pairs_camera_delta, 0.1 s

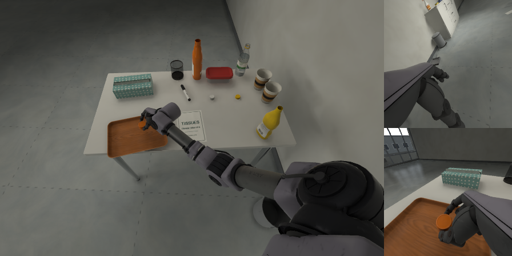R -248 -19 867, -56 64 52, -33 -75 57, 21, tips 15 21 124, 22 69 125, 5 45 62, -12 43 56, -28 40 51. L -383 742 523, -9 52 85, -67 -66 33, 96, tips 15 12 123, 26 -105 124, 5 -106 125, -16 -106 122, -40 -102 103. Base. Head -53 58. Camera 1524, 0 -53 -85

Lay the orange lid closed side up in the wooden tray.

R: position x=-13 y=+11 z=+7 rotation rx=+0.0 ry=+0.1 rz=+0.0 grip=-15 thumb thumb_x=+2 thumb_y=+12 thumb_z=-2 index index_x=-1 index_y=-11 index_z=-3 middle middle_x=+0 middle_y=+0 middle_z=+0 ring ring_x=+0 ring_y=+0 ring_z=+0 little little_x=+0 little_y=+0 little_z=+0 | L: position x=+0 y=+0 z=+0 | base forward=+0 left=+0 turn_left=+0.0
